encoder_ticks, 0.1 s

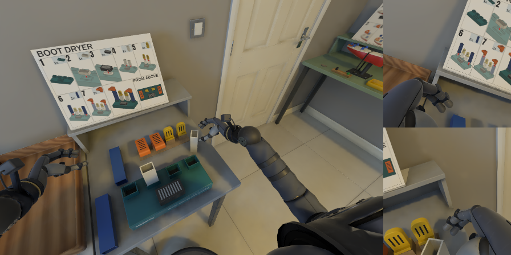R joints 1 30 -4 115 37 -51 59, 546 -217 123, 33 69 -64, 91 -42 0, 64, tips 15 8 125, 24 86 125, 6 86 125, -10 40 66, -21 39 59. L joints 3 61 -19 129 20 -45 111, 515 231 191, 46 -68 -57, -83 -56 0, 45, tips 15 -17 124, 23 -77 126, 6 -77 125, -10 -40 66, -22 -39 60. Torso joints 727. Base. Camera 126 -26 639, 65 -23 -73, -33 -94 0
2065,2395,2001,3354,2468,1463,2715,64,15,8,125,24,86,125,6,86,125,-10,40,66,-21,39,59,2079,2740,1833,3518,2271,1540,3313,45,15,-17,124,23,-77,126,6,-77,125,-10,-40,66,-22,-39,60,727,0,0,2048

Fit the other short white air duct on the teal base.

2063,2387,1994,3344,2461,1475,2710,64,15,7,124,24,86,125,6,86,125,-10,40,65,-21,39,59,2079,2740,1833,3519,2271,1540,3313,46,15,-16,124,23,-77,126,6,-77,125,-10,-40,66,-21,-39,60,727,0,0,2048
